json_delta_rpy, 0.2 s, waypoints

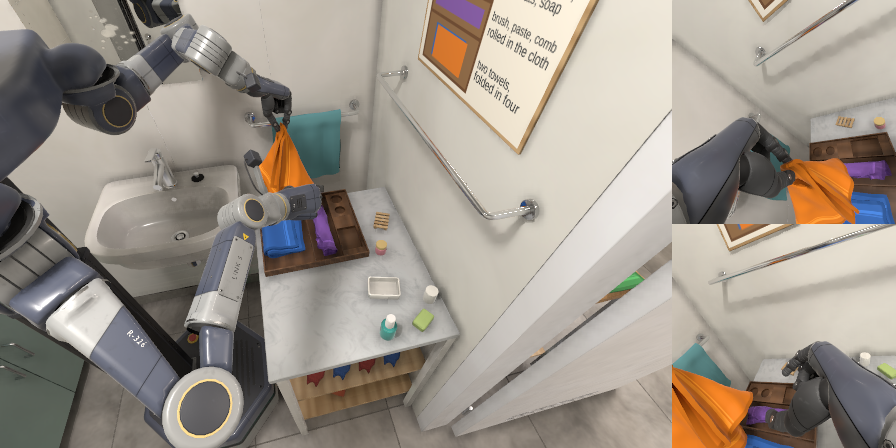R 479 59 325, 7 80 -60, 100 -8 1, 32, tips 15 14 125, 15 79 125, 7 43 75, -10 40 66, -21 39 59. L 457 215 420, 6 3 -100, -89 -45 -6, 0, tips 13 -35 125, 18 -53 126, 7 -45 63, -10 -43 56, -22 -42 51. Base. Camera 429 -530 850, 15 66 -74, 97 -23 -1

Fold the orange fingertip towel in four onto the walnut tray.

{"right": {"position": {"x": -2.0, "y": 12.2, "z": 1.5}, "rotation": {"roll": 1.4, "pitch": 0.0, "yaw": -3.0}, "thumb": {"thumb_x": 0.0, "thumb_y": -0.8, "thumb_z": 0.1}, "index": {"index_x": -0.1, "index_y": -0.7, "index_z": 0.1}, "middle": {"middle_x": 0.0, "middle_y": 0.0, "middle_z": 0.1}, "ring": {"ring_x": -0.1, "ring_y": 0.2, "ring_z": -0.4}, "little": {"little_x": 0.2, "little_y": -0.3, "little_z": -0.7}}, "left": {"position": {"x": 2.8, "y": 6.2, "z": 0.9}, "rotation": {"roll": 0.5, "pitch": -0.2, "yaw": 4.4}, "thumb": {"thumb_x": 2.9, "thumb_y": -11.5, "thumb_z": -4.2}, "index": {"index_x": 1.2, "index_y": 12.4, "index_z": -5.0}, "middle": {"middle_x": 0.0, "middle_y": 0.0, "middle_z": -0.1}, "ring": {"ring_x": -0.2, "ring_y": -0.4, "ring_z": 0.4}, "little": {"little_x": 0.5, "little_y": 0.5, "little_z": 0.6}}, "base": {"forward": 0.1, "left": 0.1, "turn_left": 0.0}}
